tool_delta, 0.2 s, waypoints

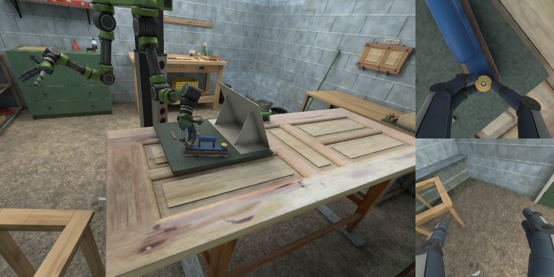R -994 374 1112, -40 54 -74, -88 0 47, 126, tips 0 -75 146, 12 74 147, -12 74 147. L -45 498 792, 16 99 -6, -41 1 -91, 20, tips 0 18 145, 12 -19 146, -12 -18 146. Base. Camera 1373, 5 51 86, 100 -10 0

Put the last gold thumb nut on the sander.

R500501500500500500500 L500500501500500501493t500499499i500502499m500502499 B500500500
